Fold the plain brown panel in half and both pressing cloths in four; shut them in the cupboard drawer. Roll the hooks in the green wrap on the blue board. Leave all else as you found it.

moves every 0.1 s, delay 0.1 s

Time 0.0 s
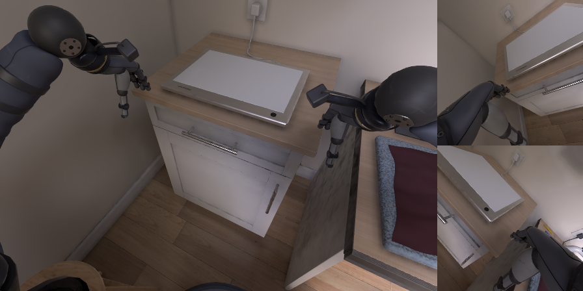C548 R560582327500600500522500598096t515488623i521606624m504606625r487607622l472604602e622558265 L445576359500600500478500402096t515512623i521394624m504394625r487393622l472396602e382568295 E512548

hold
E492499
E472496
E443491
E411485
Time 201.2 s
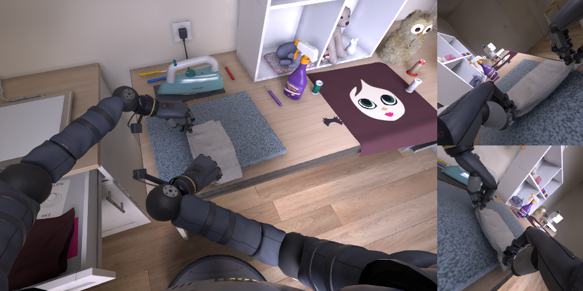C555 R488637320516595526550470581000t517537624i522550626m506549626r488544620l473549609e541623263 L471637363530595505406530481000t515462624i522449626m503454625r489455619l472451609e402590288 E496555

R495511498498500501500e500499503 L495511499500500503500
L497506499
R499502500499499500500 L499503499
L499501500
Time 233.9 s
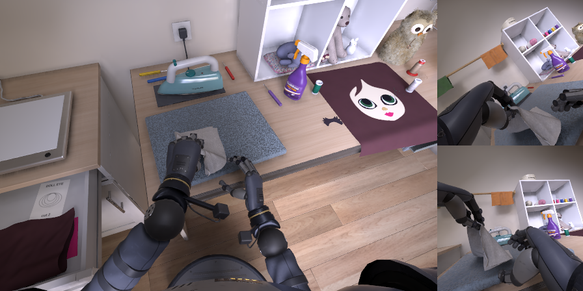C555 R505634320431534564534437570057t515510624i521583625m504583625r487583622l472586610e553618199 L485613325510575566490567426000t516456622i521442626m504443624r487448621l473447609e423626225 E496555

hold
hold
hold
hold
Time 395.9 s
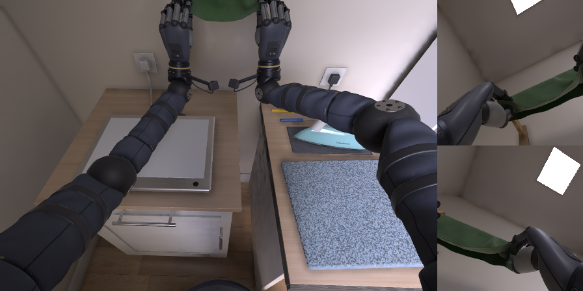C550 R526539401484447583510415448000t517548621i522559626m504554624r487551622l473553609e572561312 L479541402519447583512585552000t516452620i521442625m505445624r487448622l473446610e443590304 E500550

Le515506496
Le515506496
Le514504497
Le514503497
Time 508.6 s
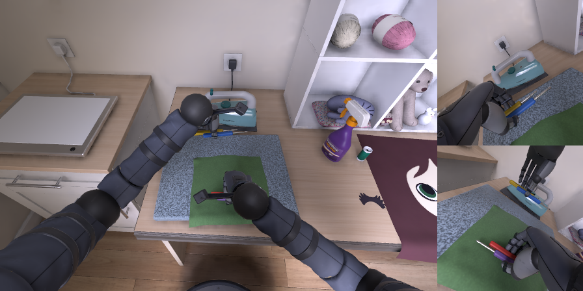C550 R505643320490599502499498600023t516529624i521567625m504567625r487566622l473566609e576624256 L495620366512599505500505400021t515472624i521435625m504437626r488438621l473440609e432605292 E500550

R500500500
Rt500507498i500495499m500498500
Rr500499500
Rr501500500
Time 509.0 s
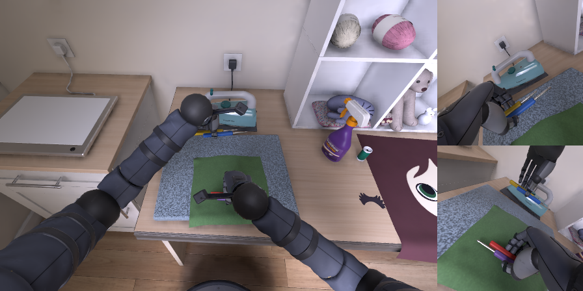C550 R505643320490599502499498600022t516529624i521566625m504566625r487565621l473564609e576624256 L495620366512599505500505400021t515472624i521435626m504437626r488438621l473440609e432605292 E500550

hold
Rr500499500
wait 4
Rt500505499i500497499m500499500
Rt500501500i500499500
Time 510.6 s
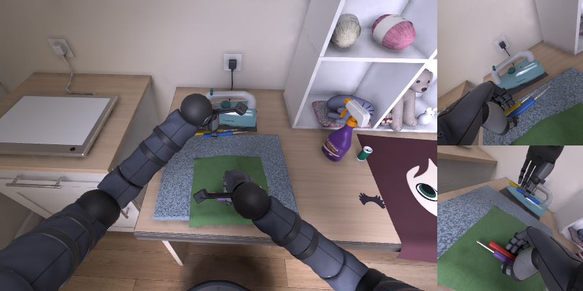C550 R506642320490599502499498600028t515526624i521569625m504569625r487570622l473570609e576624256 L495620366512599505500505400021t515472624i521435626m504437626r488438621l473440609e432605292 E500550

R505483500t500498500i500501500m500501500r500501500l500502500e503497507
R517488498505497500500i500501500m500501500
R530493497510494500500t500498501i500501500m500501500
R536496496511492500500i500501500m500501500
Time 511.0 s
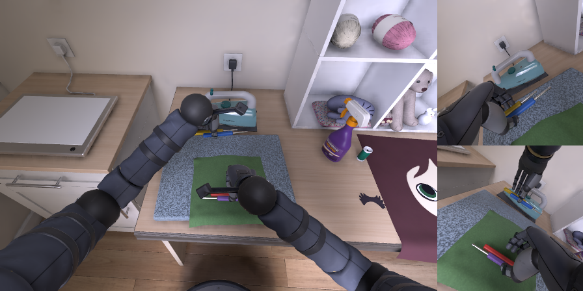C550 R509635320490599505497495600032t515523624i521571626m504571625r487571622l473573609e580622257 L496620366512599505500505400021t515472624i521435626m504437626r488438621l473440609e432605291 E500550

R536497496511492501500i500501500m500501500r500501500l500501500
R535497496512492501500t500499500i500501500m500501500
R535497496512492500500i500502500m500502500r500502500l500502500
R535497496511492500500i500501500m500501500
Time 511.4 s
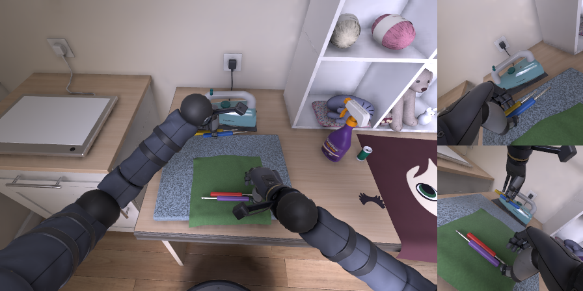C550 R524633319488597520486478597035t515522625i521572626m504572625r487572622l473574609e601614246 L495620366512599505500505400021t515472624i521435626m504437626r488438621l473440609e432605292 E500550

R535497496511492500500t500499500i500501500m500501500e546458474
R535497496512492500500m500501500e542454474
R535496497512492500500t500498500i500501500r500501499l500501500
R535497497512492500500i500501500m500501500
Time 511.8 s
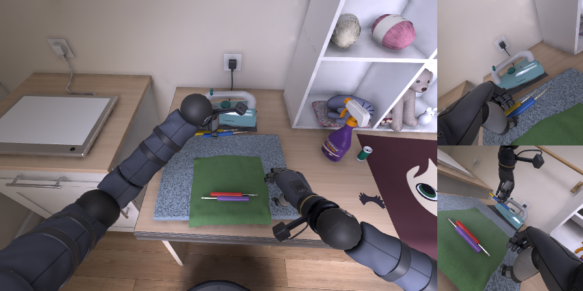C550 R539631318485592535474462589037t515521625i521573626m504573626r487574622l473576609e620597234 L495620366512599505500505400021t515472624i521435626m504437626r488438621l473440609e432605292 E500550

R532497496511493500500r500501500
R519499497506496500500
hold
hold
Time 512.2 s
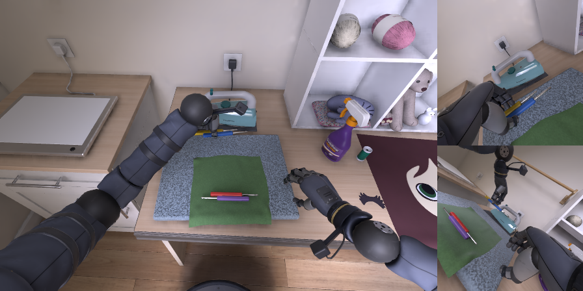C550 R551630317481587546466450580039t515519625i521574626m504574626r487575622l473576609e629582225 L495620367512599505500505400021t515472624i521435626m504437626r488438621l473440609e432605292 E500550

R499500500500500500500
hold
hold
hold
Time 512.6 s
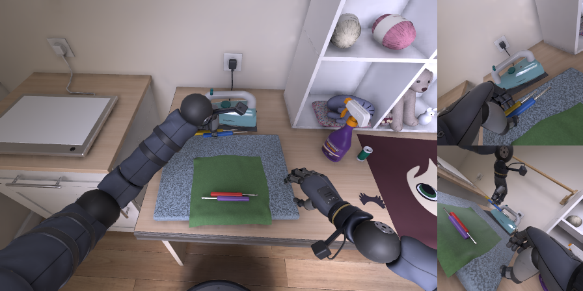C550 R551630317481587546466450580039t515519625i521574626m504574626r487575622l473576609e629582225 L495620366512599505500505400021t515472624i521435626m504437626r488438621l473440609e432605292 E500550

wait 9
Lr499501500
hold
Lr500502499
hold
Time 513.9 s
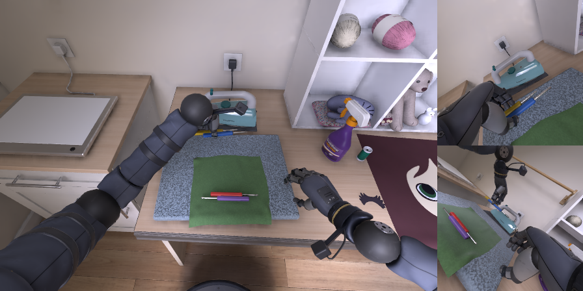C550 R551630317481587546466450580039t515519625i521574626m504574626r487575622l473576609e629582225 L495620366512599505500505400021t515472624i521435626m504437626r487438621l473440609e432605292 E500550

hold
Lr500501500
hold
hold
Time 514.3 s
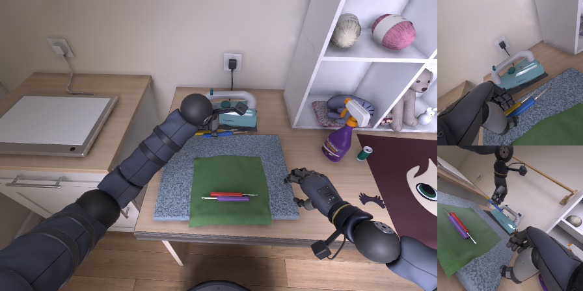C550 R551630317481587546466450580039t515519625i521574626m504574626r487575622l473576609e629582225 L495620366512599505500505400021t515472624i521435626m504437626r488438621l473440609e432605292 E500550

hold
Lr500502499
hold
hold
Lr500501500
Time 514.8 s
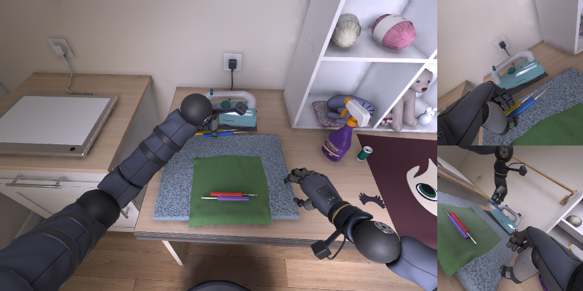C550 R551630317481587546466450580039t515519625i521574626m504574626r487575622l473576609e629582225 L495620366512599505500505400021t515472624i521435626m504437626r488439621l473440609e432605292 E500550

hold
L502503490500501500500
L505507475500502500500
L507510466499503500500r500502499
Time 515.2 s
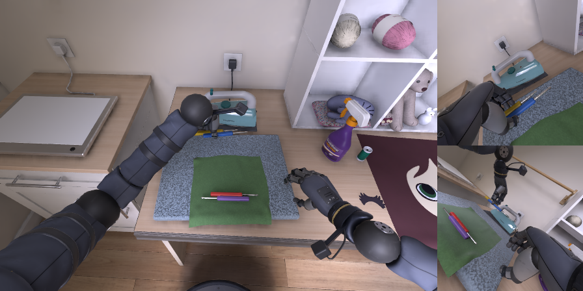C550 R551630317481587546466450580039t515519625i521574626m504574626r487575622l473576609e629582225 L496620365512599505499505400021t515472624i521435626m504437626r487438621l473440609e432605291 E500550

L507510465499503500500
L507510465499503500500
L508511465499503500500
L508511465499503500500
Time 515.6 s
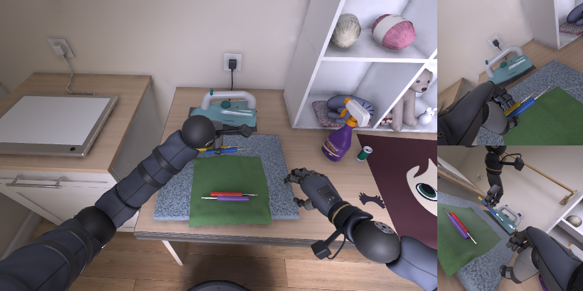C550 R551630317481587546466450580039t515519625i521574626m504574626r487575622l473576609e629582225 L499624350512599504495504400021t515472624i521435626m504437626r487439621l473440609e430611284 E500550

L507510466500503500500e495510485
L505510469500502500500e494508486
L503510472499502500500
L502510474498502500500
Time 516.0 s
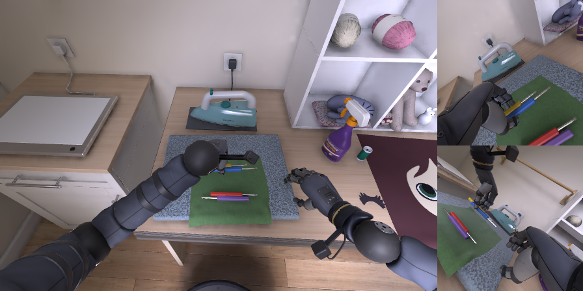C550 R551630317481587546466450580039t515519625i521574626m504574626r487575622l473576609e629582225 L502629334512599503491504400021t515472624i521435626m504437626r487439621l473440609e427617275 E500550

L501511475r501501500
L501510476499501500500
L501511476499502500500
L500511483
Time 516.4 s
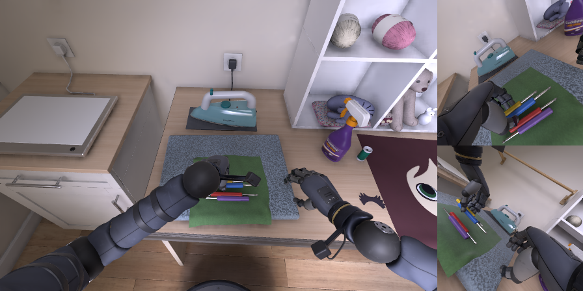C550 R551630317481587546466450580039t515519625i521574626m504574626r487575622l473576609e629582225 L502633325512599501489502401021t515472624i521435626m504437626r488438621l473440609e426619270 E500550

L500512492
L500509498
hold
hold
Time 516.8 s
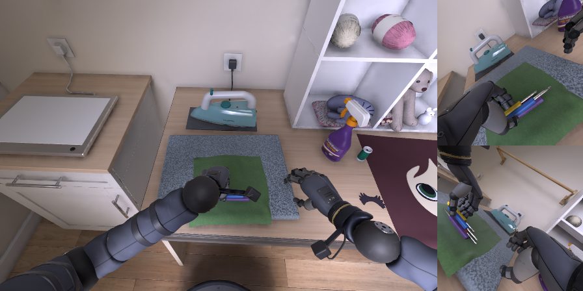C550 R551630317481587546466450580039t515519625i521574626m504574626r487575622l473576609e629582225 L502638320512599500488502401021t515472624i521435626m504437626r488438621l473440609e424621266 E500550

hold
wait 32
L500502500500501500500
L500504500
L500505501500502500500
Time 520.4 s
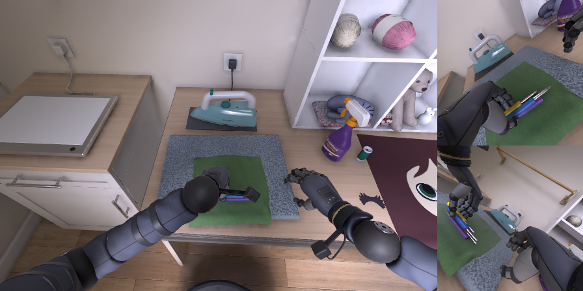C550 R551630317481587546466450580039t515519625i521574626m504574626r487575622l473576609e629582225 L502639320512599500487502401021t515472624i521435626m504437626r488438621l473440609e424621266 E500550

L500505501
L500503500500501500500
hold
hold
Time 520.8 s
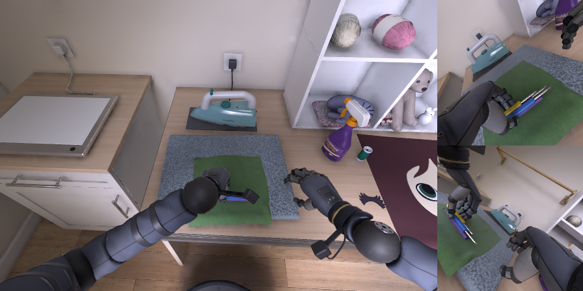C550 R551630317481587546466450580039t515519625i521574626m504574626r487575622l473576609e629582225 L503640320512599500485502401021t515472624i521435626m504437626r488438621l473440609e423621265 E500550

hold
Lt500483495i499507498
Lt500482495
Lt500481494i500508498
Lt500480494
hold
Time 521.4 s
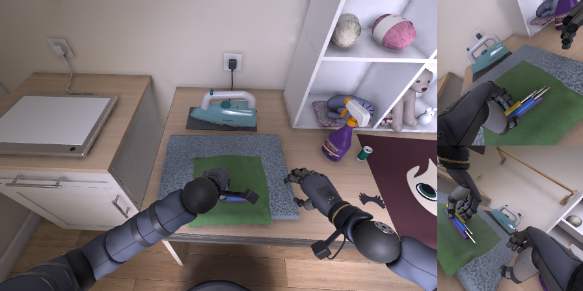C550 R551630317481587546466450580039t515519625i521574626m504574626r487575622l473576609e629582225 L503640320512599500485502401021t515472624i521435626m504437626r488438621l473440609e423621265 E500550

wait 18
Lr500502499
hold
hold
Lr500501500
hold
hold
Lr500502499
hold
hold
Lr500501500
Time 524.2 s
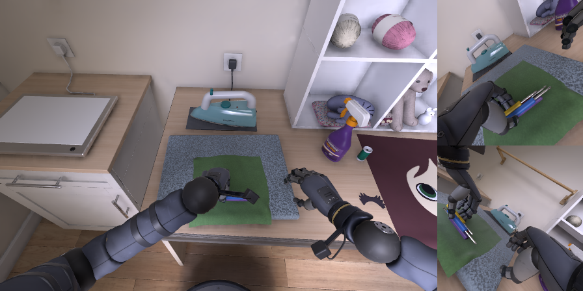C550 R551630317481587546466450580039t515519625i521574626m504574626r487575622l473576609e629582225 L503640320512599500485502401021t515472624i521435626m504437626r488438621l473440609e423621265 E500550

hold
hold
Lr500502499
hold
hold
Lr500501500
hold
hold
Lr500502499
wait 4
Lr500501500
hold
hold
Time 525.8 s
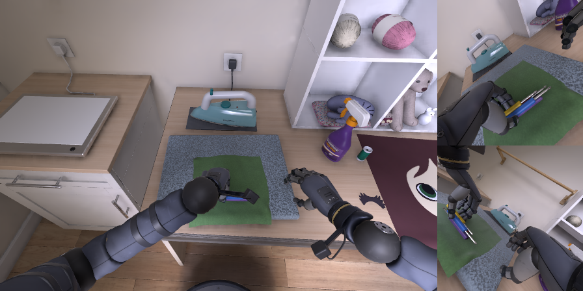C550 R551630317481587546466450580039t515519625i521574626m504574626r487575622l473576609e629582225 L503640320512599500485502401021t515472624i521435626m504437626r488438621l473440609e423621265 E500550

Lr500502499
Lt500484495i499507498m500508497
Lt500494498i500503499m500503499r500501500
Lt500501500i500499500m500499500r500499500l500499500
Lt500502500i500498500m500498500r500497500l500498500
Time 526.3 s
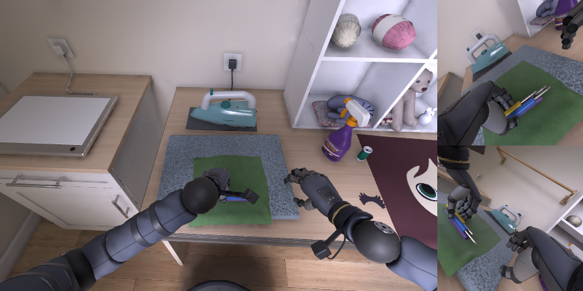C550 R551630317481587546466450580039t515519625i521574626m504574626r487575622l473576609e629582225 L503640320512599500485502401022t515473624i521435625m504437626r487438621l473440609e423621265 E500550

Lt500502500i500496500m500497500r500496500l500496500
Lt500503500i500496500m500496500r500495500l500495500
Lt500504500i500495500m500493500r500493501l500490500
Lt500503500i500497500l500490500
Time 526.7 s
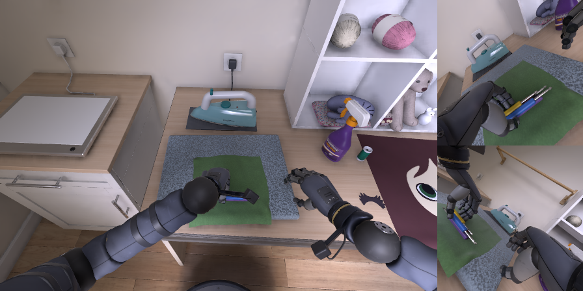C550 R551630317481587546466450580039t515519625i521574626m504574626r487575622l473576609e629582225 L503640320512599500485502401029t515476624i521431626m504433626r487433621l473435609e423621265 E500550

Lt500501500i500499500
Lm500499500r500498500
L499499500t500501500i500499500r500498500l500498500
L499493500
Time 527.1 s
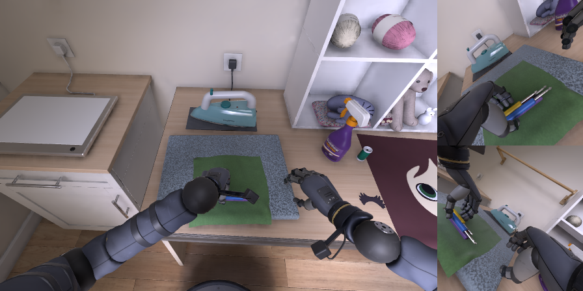C550 R551630317481587546466450580039t515519625i521574626m504574626r487575622l473576609e629582225 L503640320512599500485502401035t515478624i521429626m504428626r487428622l473426609e423621265 E500550

L499486500t500502500i500498500m500499500r500498500l500498500
L499482500
L498482499t500501500e500496509
L488487498504502500500
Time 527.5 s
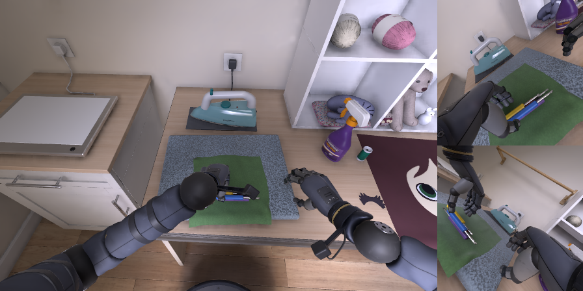C550 R551630317481587546466450580039t515519625i521574626m504574626r487575622l473576609e629582225 L502634320513599500485502401038t515480624i521427626m504427626r487426622l473424609e424620267 E500550

L477493497509504500500m500499499
L470497496511505499500
L469498496512505499500m500499500
L470498496512505500500
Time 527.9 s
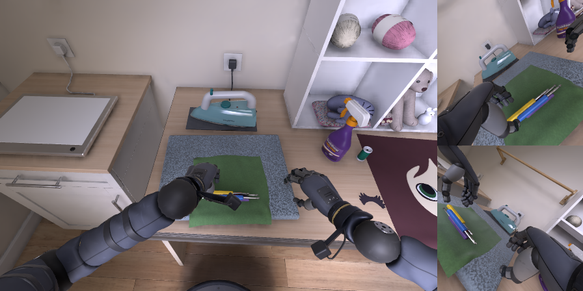C550 R551630317481587546466450580039t515519625i521574626m504574626r487575622l473576609e629582225 L492631320514598512480514403038t515480624i521427626m504426625r487426622l473424609e413618264 E500550

L470498496512505500500t500501500r500499500
L470498497511505499500
L469498497511505499500e456475476
L469498496512505499500
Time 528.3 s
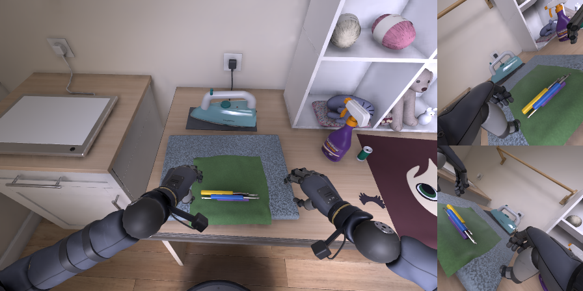C550 R551630317481587546466450580039t515519625i521574626m504574626r487575622l473576609e629582225 L480630319516595527473531409039t515480624i521426626m504426626r487425622l473424609e395612253 E500550

L470497496512505499500i500499500l500499500
L470498497511505500500
L472498497511505500500
L482499497507504500500
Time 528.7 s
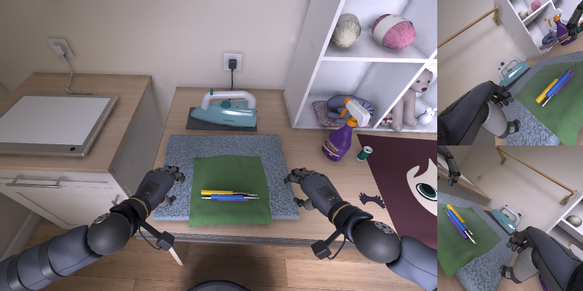C550 R551630317481587546466450580039t515519625i521574626m504574626r487575622l473576609e629582225 L467629318519589542466546418040t515480624i521426626m504426626r487425622l473423609e378600242 E500550

L493500499
hold
hold
R493502493504503504500 L506503492504497496500
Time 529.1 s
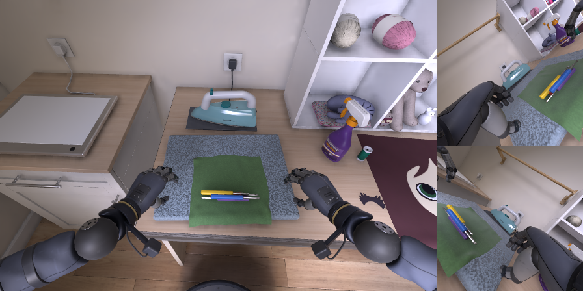C550 R551630317481587546466450580039t515519625i521574626m504574626r487575622l473576609e629582225 L463629318520587545464550421040t515480624i521426626m504426626r487425622l473423609e374594238 E500550

R487505485507506508500t500501500 L511506483508494492500i500501500
R485506480509508510500 L513508478509492490500l500501500
R485505480510508510500m500499500r500499500 L513507478509492490500t500499500r500501500e528524455
R485506482509508509500e434534436 L513508480509492491500e530521455
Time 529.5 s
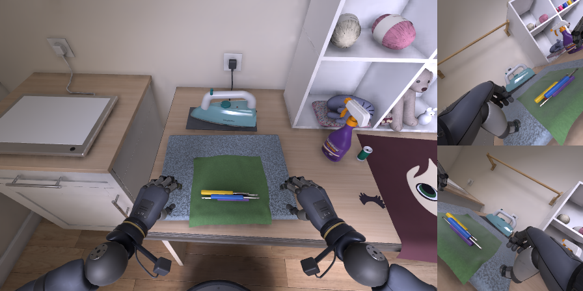C550 R546631312476579557479439576039t515520625i521574626m504574626r487575622l473576609e619594210 L468631312525579556478561424039t515480624i521426626m504426626r487425622l473423609e380602226 E500550

R486507483509508509500i500499500l499499500e421527437 L512508482509492491500m500501500
R488505485508506508500e408520443 L511508484507493492500
R489506487505505506500e398513453 L509506486506495494500
R490505489505505505500e392504467 L508504488506495495500
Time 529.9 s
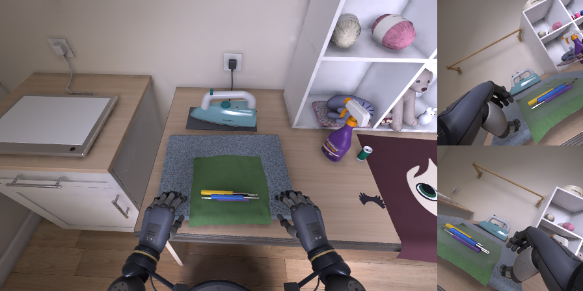C550 R540633305473568568495428570038t515520625i521573626m504573626r487574622l472576609e586606184 L473634304528569567494571430038t515480624i521427626m504427625r487426622l473424609e392609208 E500550

R493504493e428499483 L505503492504497496500
R498500497502502502500e483498496 L503501497
Re515499501
Re519500502
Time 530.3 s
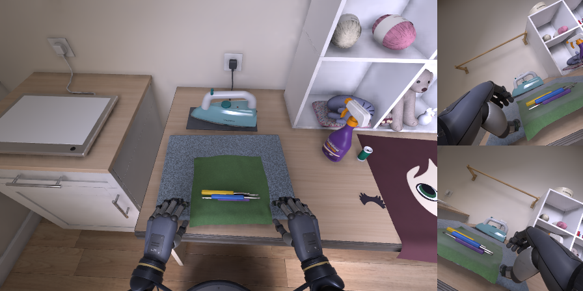C550 R539634302473564572501426567038t515520625i521573626m504573626r487574622l472575609e558607175 L475634301529564571499574433038t515480624i521427626m504427625r487426622l473424609e398610203 E500550

Re515500502 L500500500
Re513500502
hold
Re509500502
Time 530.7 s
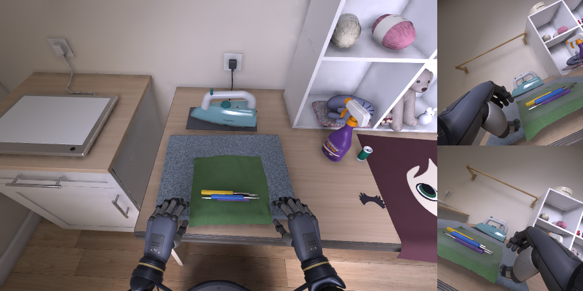C550 R538634302473564572501426567038t515520625i521573626m504573626r487574622l472575609e565606175 L475634301529564571499574433038t515480624i521427626m504427625r487426622l473424609e397610203 E500550

hold
Re508500502
hold
Re507499502
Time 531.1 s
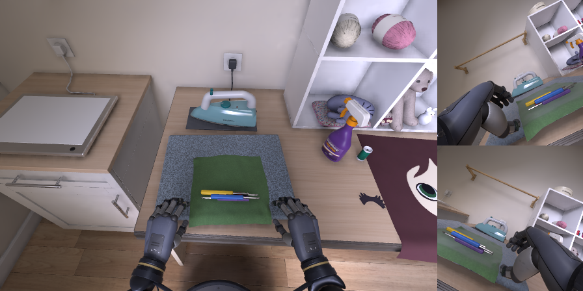C550 R538634302473564572501426567038t515520625i521573626m504573626r487574622l472575609e568606176 L475634301529564571499574433038t515480624i521427626m504427625r487426622l473424609e397610203 E500550

hold
Re507500502
hold
R499500500t500501500r500499500e507500502 L500501500i500501500
